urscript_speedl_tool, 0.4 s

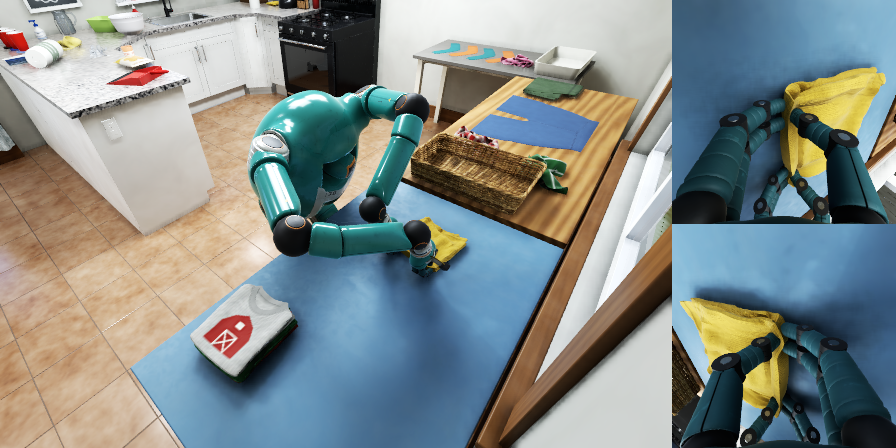R 256 774 668, 32 89 33, -61 46 -65, 0, tips 0 -12 146, 12 4 148, -12 5 147. L 171 772 759, 38 88 28, 71 -48 51, 2, tips 0 14 146, 12 -5 148, -12 -5 147. Base. Camera 1574, -2 66 75, 100 3 0

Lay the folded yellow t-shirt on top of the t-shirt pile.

speedl(in_tool([0.001, -0.030, -0.038, -0.07, -0.03, 0.01]), a=5) # right
rq_move(255) # right
set_thumb([0.000, 0.000, 0.000]) # right
set_index([0.000, 0.000, 0.000]) # right
set_middle([0.000, 0.000, 0.000]) # right
speedl(in_tool([0.001, 0.030, -0.037, 0.08, 0.01, 0.01]), a=5) # left
rq_move(255) # left
set_thumb([0.000, 0.000, 0.000]) # left
set_index([0.000, 0.000, 0.000]) # left
set_middle([0.000, 0.000, 0.000]) # left
set_base([0.000, 0.000, 0.000])
